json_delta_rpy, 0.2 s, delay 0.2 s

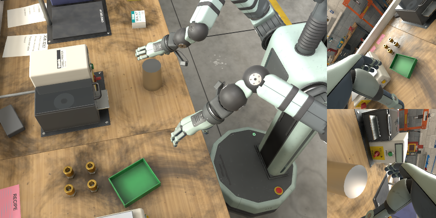R 543 -229 178, 0 -54 -84, 100 0 0, 81, tips 12 -22 96, 18 100 97, 3 100 98, -10 101 95. L 517 222 294, 0 0 -100, -100 0 0, 81, tips 13 10 103, 18 -89 104, 3 -89 105, -11 -90 102. Camera 698 665 1115, -12 -55 -82, -98 21 0

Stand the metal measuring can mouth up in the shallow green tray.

{"right": {"position": {"x": 0.2, "y": 1.1, "z": -2.6}, "rotation": {"roll": -0.6, "pitch": 0.2, "yaw": 0.0}, "thumb": {"thumb_x": 0.1, "thumb_y": -3.6, "thumb_z": -1.9}, "index": {"index_x": 0.0, "index_y": 1.3, "index_z": -1.1}, "middle": {"middle_x": 0.0, "middle_y": 1.9, "middle_z": -1.5}}, "left": {"position": {"x": -0.4, "y": 0.3, "z": 0.2}}}
